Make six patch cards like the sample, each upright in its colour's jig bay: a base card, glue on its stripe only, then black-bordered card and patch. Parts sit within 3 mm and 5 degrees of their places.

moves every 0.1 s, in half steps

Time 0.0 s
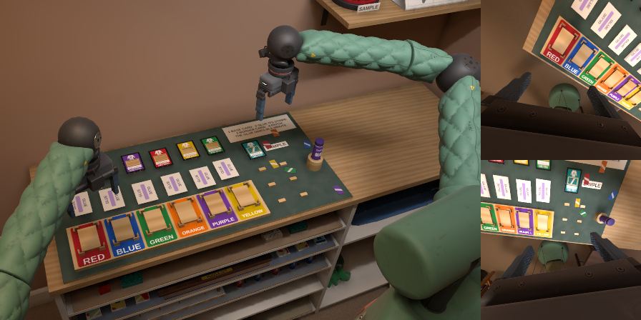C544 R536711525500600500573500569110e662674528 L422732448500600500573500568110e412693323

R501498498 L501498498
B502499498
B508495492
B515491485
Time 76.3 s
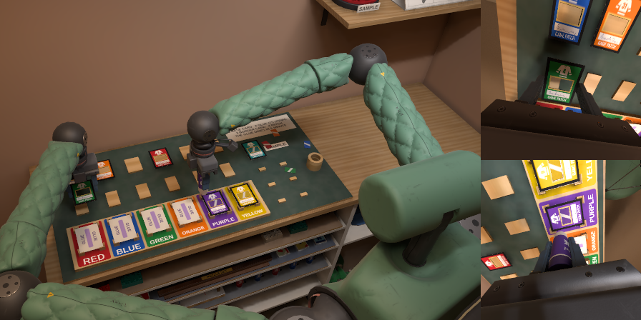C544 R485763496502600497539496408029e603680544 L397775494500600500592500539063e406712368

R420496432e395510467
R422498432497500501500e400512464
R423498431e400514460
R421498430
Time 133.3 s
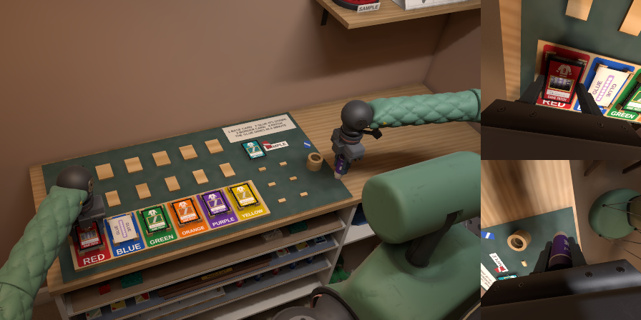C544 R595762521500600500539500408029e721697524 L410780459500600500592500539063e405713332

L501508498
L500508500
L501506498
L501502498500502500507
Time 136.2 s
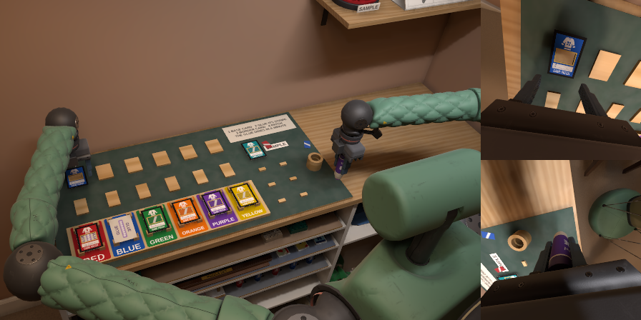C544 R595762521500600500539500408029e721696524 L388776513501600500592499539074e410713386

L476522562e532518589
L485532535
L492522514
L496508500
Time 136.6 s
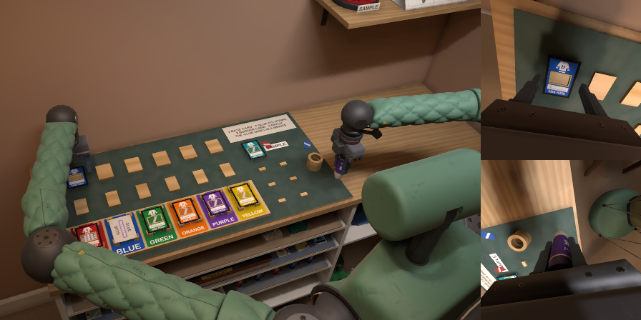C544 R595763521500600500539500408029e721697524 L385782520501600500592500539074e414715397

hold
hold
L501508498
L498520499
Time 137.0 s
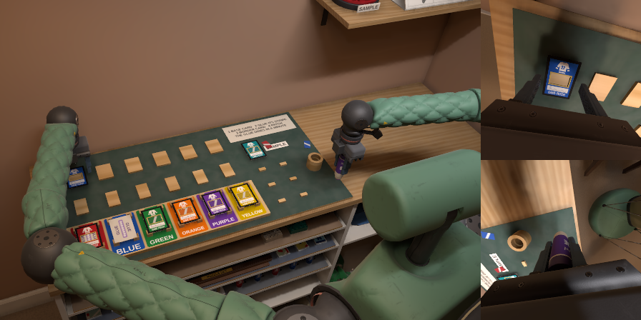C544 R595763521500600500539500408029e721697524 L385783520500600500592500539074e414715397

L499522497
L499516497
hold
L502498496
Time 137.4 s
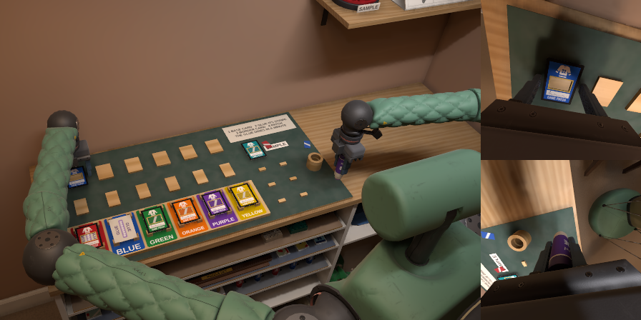C544 R595763521500600500539500408029e721697524 L385787521500600500592500539074e414717397

L502496496502500501487
hold
hold
hold
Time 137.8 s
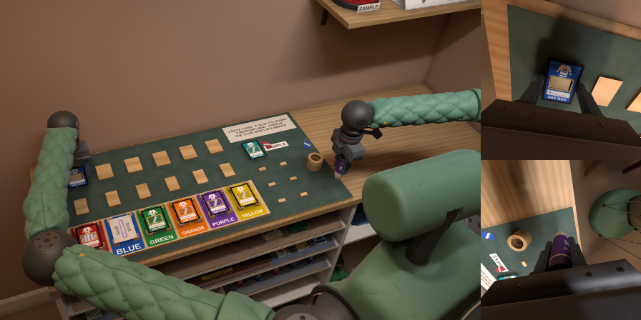C544 R595763521500600500539500408029e721697524 L385786520500600501592500539063e414717397

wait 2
L499490497
L502478494
L514454482
L531440463
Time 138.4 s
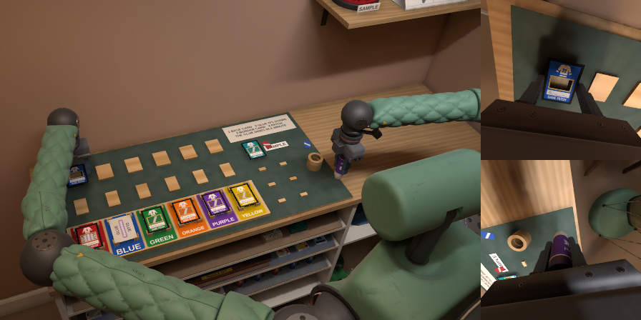C544 R595763521500600500539500408029e721697524 L386782519500600501592500539063e413715395

L549454440
L564480425
L573498416
L572500417
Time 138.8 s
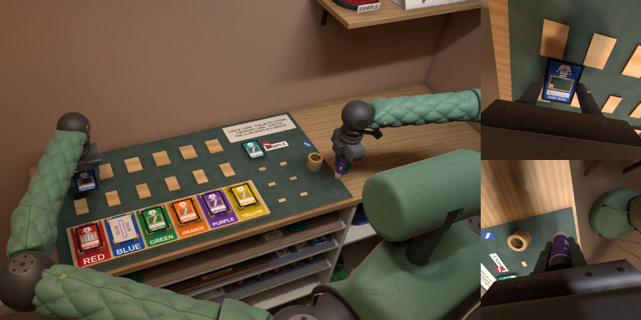C544 R595762520500600500539500408029e721697524 L399776505499600501592500539063e408713377

Re491498507 L572500417e488500436
L572500417e490500442
L575500414e491504438
L574498416e493502439
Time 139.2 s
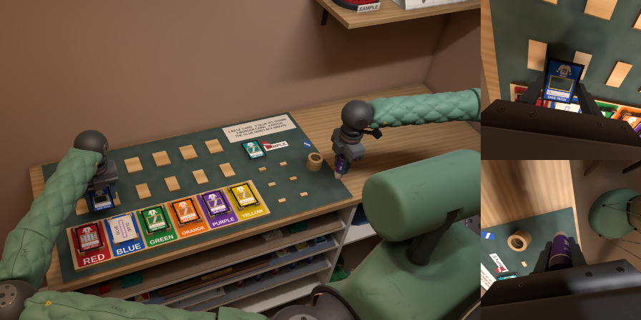C544 R595762521500600500539500408029e721696524 L414776487499600501592500539063e405712361

L574502416e495502444
L569500423
L555510436
L542522452
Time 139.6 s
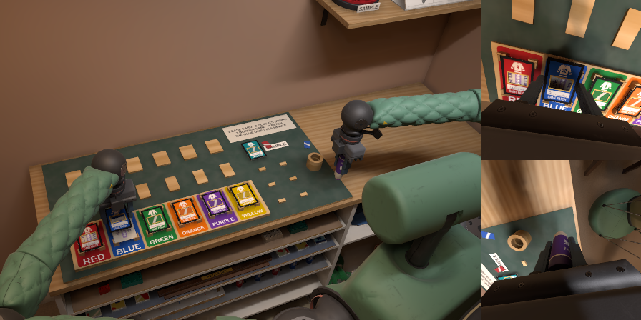C544 R595762521500600500539500408029e721697524 L429777471499600501592500539063e404712347

L521518476
L506506492
hold
L501496498498500499500
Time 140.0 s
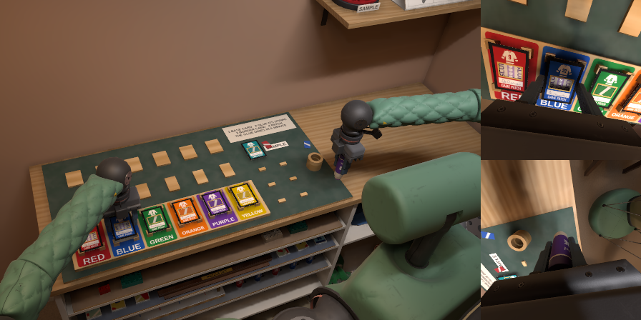C544 R595763521500600500539500408029e721697524 L431780468500600501592500539063e404713345

hold
L501498498
hold
L501498498
L501498498
L502500496
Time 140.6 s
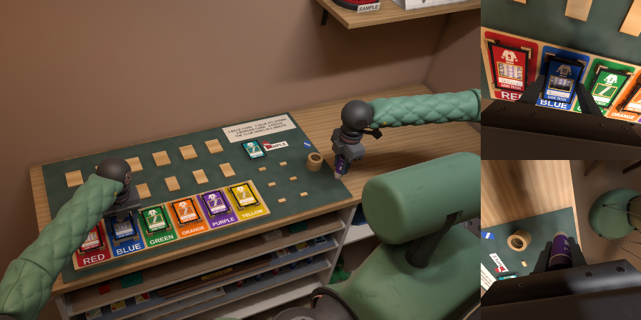C544 R595763521500600500539500408029e721697524 L432780468500600500592500539063e404713345

L502504496
L499506497
L501506498
L501504498
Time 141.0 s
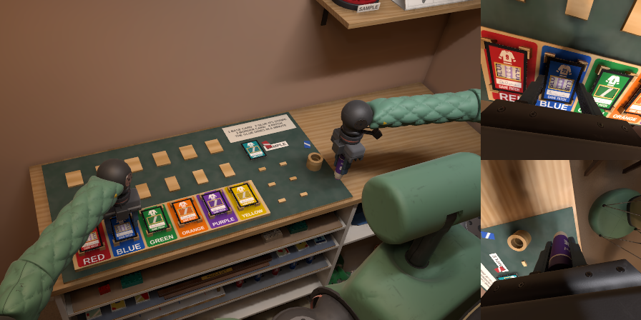C544 R595763521500600500539500408029e721697524 L432782468500600500592500539063e404714345

L501502498500498500507
hold
hold
hold
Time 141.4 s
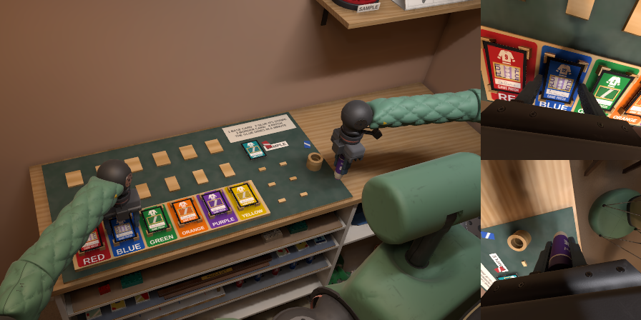C544 R595763521500600500539500408029e721697524 L432782468500600500592500540070e404714345

hold
hold
L499486497
L504478502
L526472522500490500500
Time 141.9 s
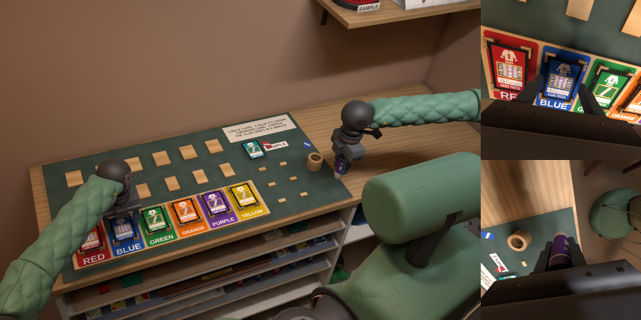C544 R595763521500600500539500408029e721697524 L432780468500600500592500540070e404714346

L552472546500480500478
L569480564500474500500e504494588
L575490570500468500500
L578496572502466501500
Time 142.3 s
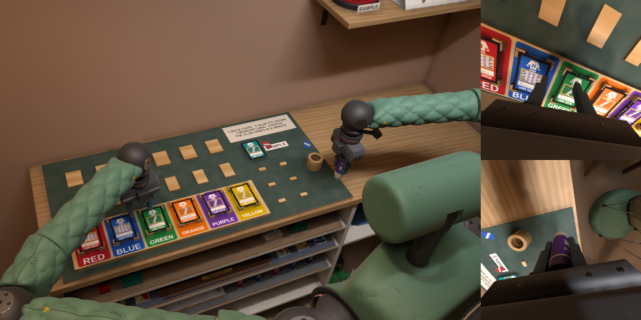C544 R595763521500600500539500408029e721697524 L445776481500600500582500557048e405712362

L578498572502466501500
L578496572500466500500
L580498573501466498500e527506607
L576498571503466499500e529502601
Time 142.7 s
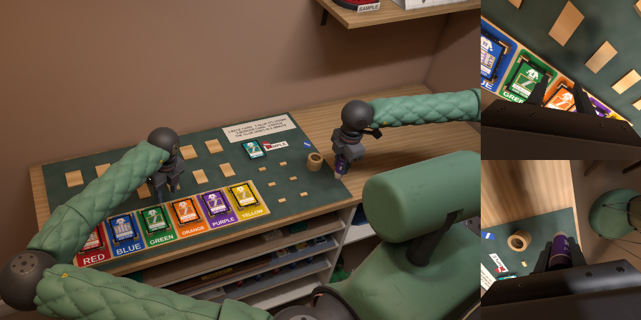C544 R595763521500600500539500408029e721696524 L462776498500600500565500576048e409713383

L580498573502464501500
L580498573500464500500
L576492571501466498500
L579496570503466499500
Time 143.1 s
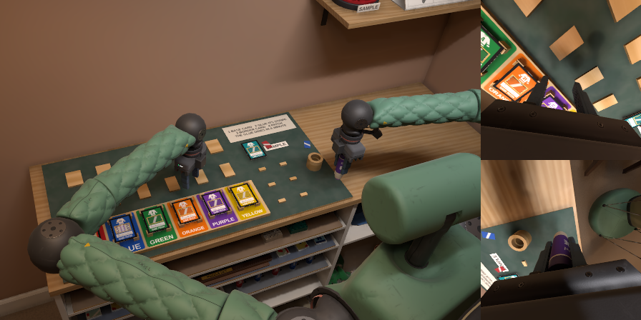C544 R595763521500600500539500408029e721698524 L479776514500600500543500590048e417714404

L577496569502466501500
L576498571500466500500
L576498571500466500500
L579498570502466501500e563504587
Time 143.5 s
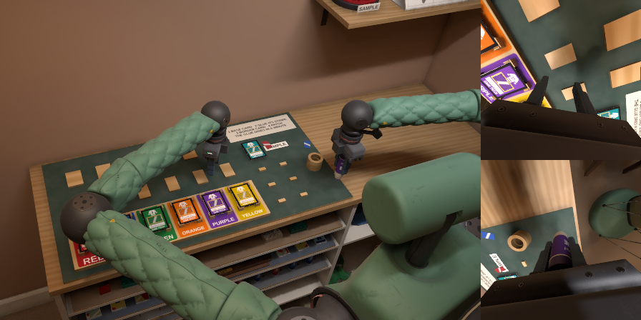C544 R595763521500600500539500408029e721698524 L496776530500600499518501598048e429715424

L579496570502466501500e569504588
L578496572503466499500e574504588
L575500570503466499500e577512585
L577496574502466501500
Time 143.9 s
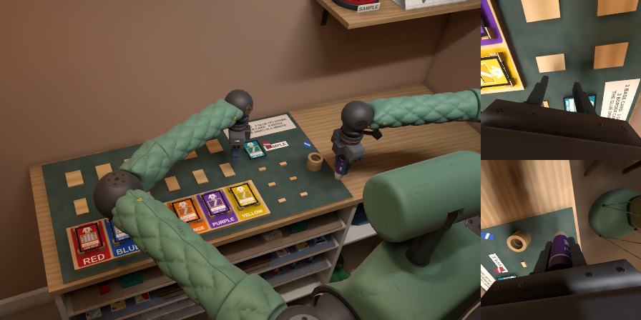C544 R595763521500600500539500408029e720697524 L514777547500600500491500600048e443715442

L576494571502466501500
L579496570500466500500
L577498569501466498500
L577504569503466499500
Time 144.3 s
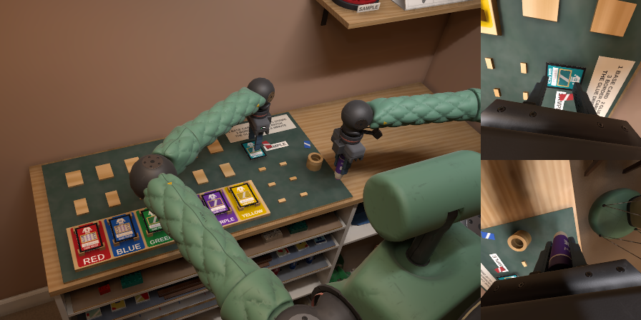C544 R595763521500600500539500408029e720697524 L531776563500600499466501594048e461715457

L569514564502468501500
L549532544502472501500
L524546521502478501500
L502532505502488501500
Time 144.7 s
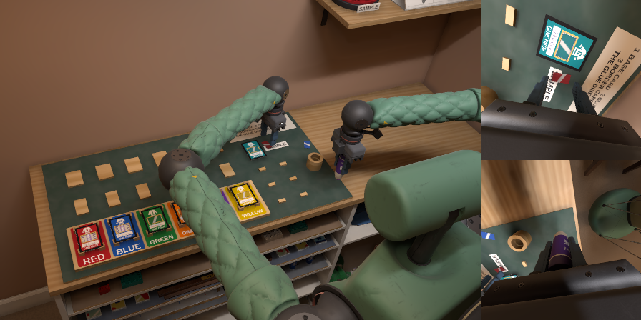C544 R595763521500600500539500408029e720696524 L542782573500600499448500586048e475719465

hold
L500496496
hold
hold
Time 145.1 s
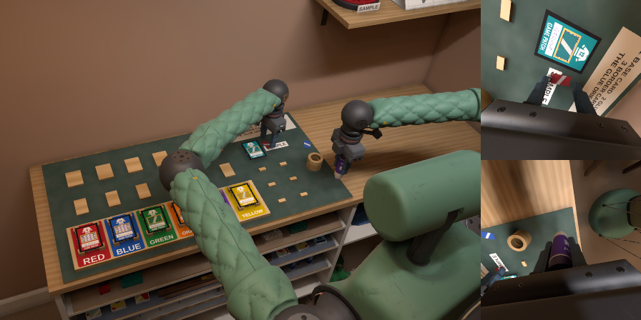C544 R595763521500600500539500408029e720696524 L542785574500600500445500584048e476720466

hold
hold
L497496497
hold
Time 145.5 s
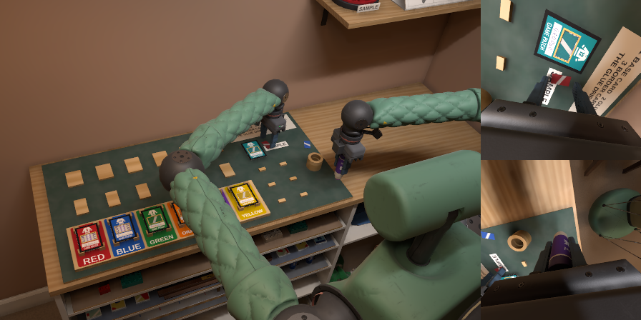C544 R595763521500600500539500408029e720696524 L542785574500600500446500584048e475720466

hold
hold
L500504496501496498500
L498512495501492498500
L497514497
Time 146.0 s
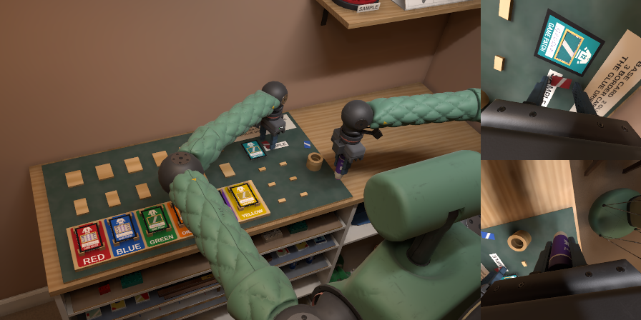C544 R595763521500600500539500408029e720697524 L542787573500600500443500582048e475721465

L499508497
hold
L500500496
L499500497500500500488
hold
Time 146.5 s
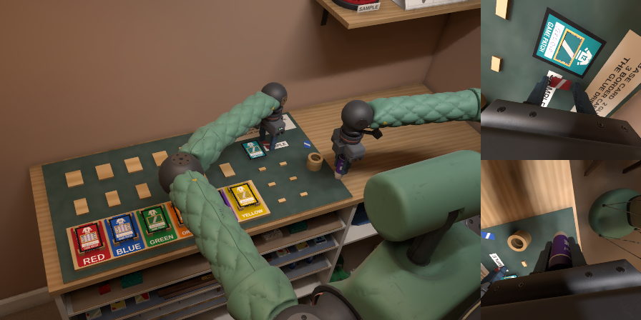C544 R595763521500600500539500408029e720696524 L541788573500600500443500582039e475722465

hold
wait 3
L502490496
L498478495500502500500
L488448486500508500500
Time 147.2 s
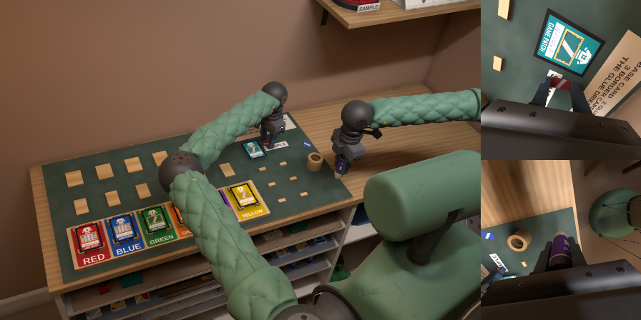C544 R595763521500600500539500408029e720697524 L541787573500600500443500582038e475721465

L472428473500518500500
L449446452502524501500
L428476435500528500500
L419492429500530500500
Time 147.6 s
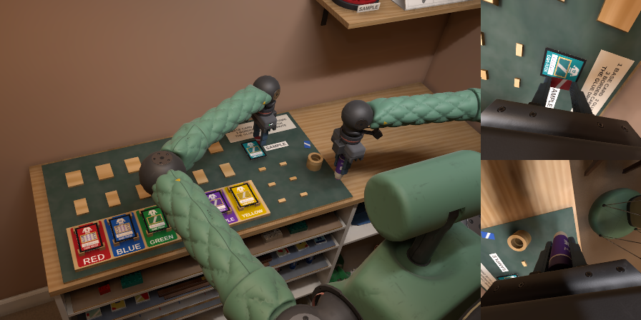C544 R595763521500600500539500408029e720696524 L531776564500600501458499591038e462715457

L419498429500530500500
L419500429498530499500
L418498426498532499500
L418496426500532500500
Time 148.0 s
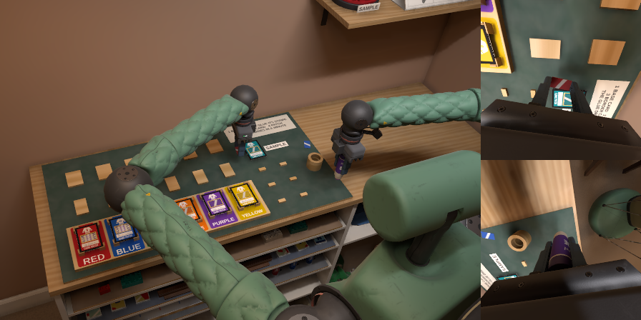C544 R595763521500600500539500408029e720697524 L513776549500600501480499598038e444715442

L416498426500530500500
L418498426498530499500
L418498426497530501500
L418498426499530502500
